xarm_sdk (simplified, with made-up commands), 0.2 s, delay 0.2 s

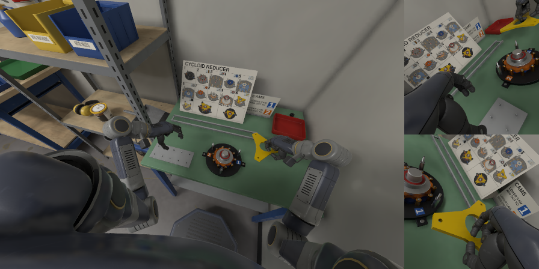R 470 -198 93, 2 4 -100, 80 60 4, 2, tips 18 34 106, 19 58 109, 7 45 63, -10 42 56, -22 42 51. L 389 237 127, 4 -25 -97, -86 48 -16, 64, tips 15 -7 124, 24 -86 126, 6 -86 125, -10 -40 66, -22 -39 60. Base. Head 16 54. Camera 103 20 643, 56 16 -81, 28 -96 0
right.set_servo_cartesian([470.1, -197.9, 93.1, 177.5, -1.0, 127.3])
right.set_gripper_position(18)
right.move_thumb(17.6, 34.4, 106.1)
right.move_index(18.9, 58.1, 108.8)
right.move_middle(6.8, 44.6, 62.8)
right.move_ring(-10.4, 42.3, 56.2)
right.move_little(-21.9, 41.7, 51.3)
left.set_servo_cartesian([388.7, 237.5, 127.0, -170.4, -11.5, -120.9])
left.set_gripper_position(565)
left.move_thumb(14.9, -7.2, 124.5)
left.move_index(23.6, -85.9, 125.6)
left.move_middle(6.3, -86.3, 125.3)
left.move_ring(-9.7, -40.2, 65.7)
left.move_little(-21.6, -38.8, 59.6)
base.move(0.0, 0.0, 0.0)
head.move(16.0, 53.9)

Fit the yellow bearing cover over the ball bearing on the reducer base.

right.set_servo_cartesian([445.6, -128.2, 101.9, 175.1, -1.2, 133.9])
right.set_gripper_position(0)
right.move_thumb(19.9, 53.3, 94.6)
right.move_index(22.5, 39.1, 94.4)
right.move_middle(6.8, 44.6, 62.7)
right.move_ring(-10.6, 42.6, 55.9)
right.move_little(-21.2, 40.8, 52.0)
left.set_servo_cartesian([388.8, 237.5, 127.1, -170.5, -11.5, -120.8])
left.move_thumb(14.9, -6.6, 124.5)
left.move_index(23.6, -86.0, 125.7)
left.move_middle(6.3, -85.9, 125.3)
left.move_ring(-9.8, -40.1, 65.5)
left.move_little(-21.4, -38.8, 59.5)
base.move(0.1, 0.0, 0.0)
